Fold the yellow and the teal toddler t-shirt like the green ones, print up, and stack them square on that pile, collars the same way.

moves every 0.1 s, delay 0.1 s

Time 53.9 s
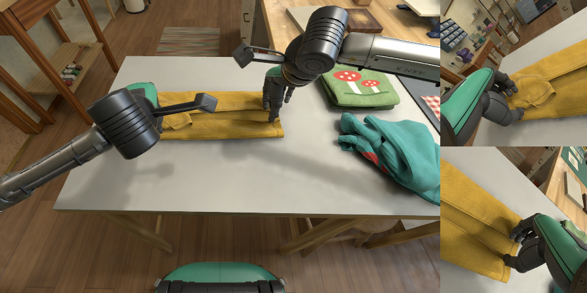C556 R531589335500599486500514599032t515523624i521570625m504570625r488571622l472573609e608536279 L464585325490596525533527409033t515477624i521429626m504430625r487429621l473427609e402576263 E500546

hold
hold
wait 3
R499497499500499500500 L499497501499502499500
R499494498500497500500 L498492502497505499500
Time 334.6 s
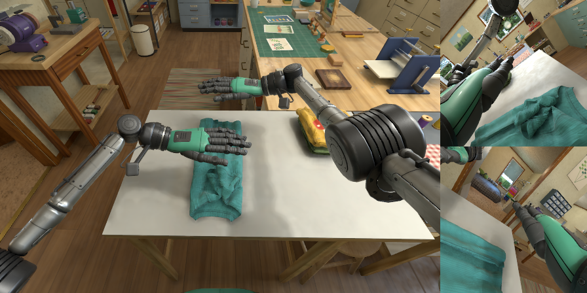C549 R507605384450586509414450510030t557603574i527643597m504653602r482644597l460623585e556556300 L495610330550587500413550500030t555396574i527357597m504346602r483355597l460377585e412591260 E500546

Lt523538524i497517516m500516513r501507507l501502503
Lt510568541i495527521m500529519r503516515l504504506
Lt472589544i496526518m500539518r504530520l508510511
Lt441584528m500529511l511517515
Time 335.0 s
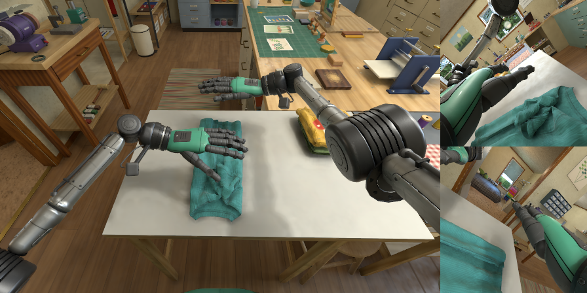C549 R507605384450586509414450510030t557603574i527643597m504653602r482644597l460623585e556556300 L495610330550587500413550500054t576441604i523376615m504368618r484365608l462380589e412591260 E500546

Lt447554510i499513507m500519505r502518509l508513511
Lt470527498r501511504l504508506
Lt489510497l501503502
Lt495504499
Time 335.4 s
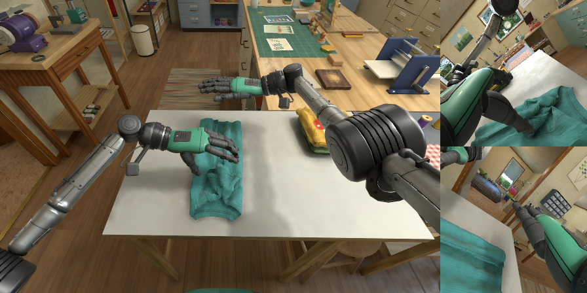C548 R507605384450586509414450510030t557603574i527643597m504653602r482644597l460623585e556556300 L495610330550587500413550500096t519510624i521393624m505393625r487390621l471394601e412591261 E500546

hold
Ll501500500
Rt505497502i499498503m500499501
Rt518480512i497488512m500491508r500497504l500499501
Rt520451530i496475521m500478516r502487513l502496505
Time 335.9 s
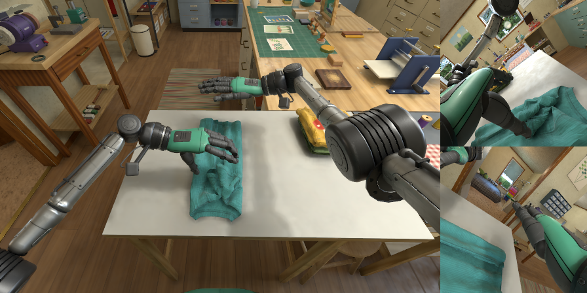C548 R507605384450586509414450510030t557603575i527643597m504653602r482644597l460623585e556556300 L495610330550587500413550500096t515513623i521394624m505393626r487393622l472395602e412591260 E500546

Rt497424544i495467523m500464520r503479517l505493508
Rt455409539i497476515m500466514r505467520l509487513
Rt444431523i498484508m500477508l509485512
Rt454459506m500487503r502483507l506489508
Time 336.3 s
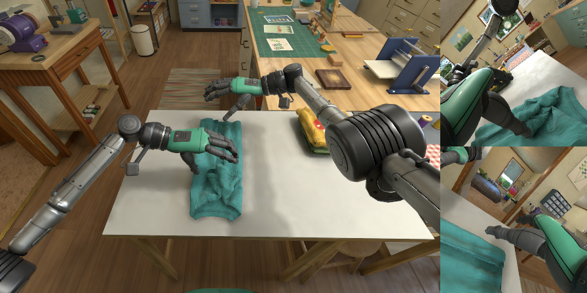C548 R507605384450586509414450510068t563532619i522612621m504619623r485623615l465616593e556556300 L495610330550587500413550500096t515513623i521394624m505393626r487393622l472395602e412591260 E500546

Rt478480497l503494504
hold
Rt496495498l501502499
hold
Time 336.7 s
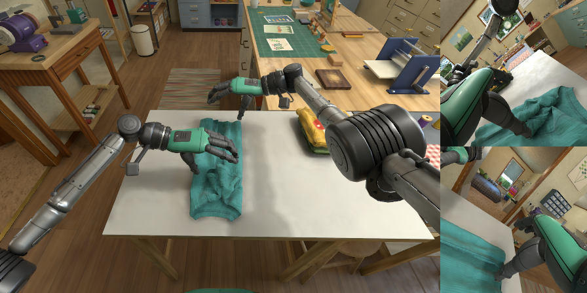C548 R507605384450586509414450510096t518489624i521606624m504607626r488607622l471602604e556556300 L495610330550587500413550500096t515513623i521394624m505393626r487393622l472395602e412591261 E500546

hold
hold
hold
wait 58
R503500497500501499500t500508502i500493501m499496500r500496500l500497502 L498499498500499501500t500492502i500508502m499504500r500504500l500503502
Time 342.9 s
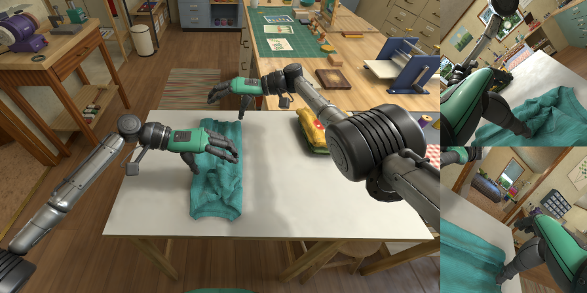C548 R507605384450586509414450510096t515488623i521606624m505606626r488607622l472603603e556556300 L495610330550587500413550500096t515513623i521394624m505393626r487393622l472395602e412591261 E500546

R506499491500502498500t500513502i500487501m499490500r500491500l500492504 L496498497500498502500t500486502i500514502m499510500r500510500l500507504
R511500482499503497500t500515502i500486501m500489500r500488500l500490505 L493497495500496503500t500484501i500515501m500512500r500512500l500508504
R513498477499504497500i500488500m500489500r500489500l500490504 L492496494500495504500t500489500i500511500m500511500r500511500l501508504
R514499472499504497500t500505500i500488500m500489500r500489500l500489502 L490496492499494505500t500491499i500509499m500511499r500512500l501509504
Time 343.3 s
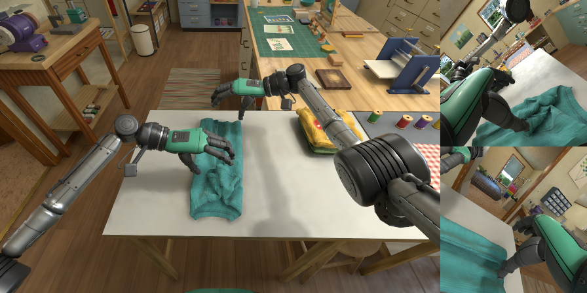C549 R509605380453588510413452513083t515498624i521593625m504598626r488598622l473595607e564569294 L493609329548588501412548497081t515500625i521407626m504402626r487402622l472401605e410591259 E500546

R513498471499504496500i500489500m500489500r500488500l500489501 L490496492499494505500t500489500i500511500m500512500r500512500
R513498470498505495500t499487498i500489500m500488500r500488500l500488500 L490497491499494505500t500487500i500511500m500512500r500512500l500510502
R513498471498505495500i500490500m500488500r500488500l500495500e530515474 L490498491499494505500t500488500i500512500m500512500r500512500l500512501
R512499471498505496500i500495500m500488500r500489500l500495500 L491498491499494505500t500491500i500505500m500512500r500511500l500511500
